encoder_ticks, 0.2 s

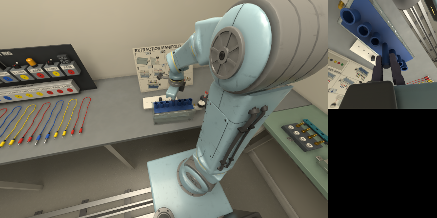R joints -27 4 -27 124 -14 61 108, 403 4 181, 0 1 -100, -80 60 0, 15. Torso joints 488. Base. Head -15 52. Camera 13 165 608, 60 -16 -79, -26 -97 0
1746,2093,1736,3461,1891,2745,3273,15,488,0,0,2048,1877,2639

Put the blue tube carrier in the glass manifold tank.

1750,2109,1736,3477,1912,2710,3272,9,488,0,0,2048,1877,2639
